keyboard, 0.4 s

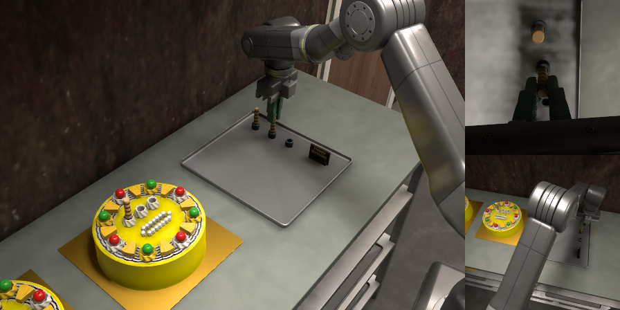R 131 742 1047, 0 100 -1, 64 0 77, 11. Base. Camera 813, 2 64 77, 100 -3 0

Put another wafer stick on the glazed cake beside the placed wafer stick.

> a32 r47 s40 x1
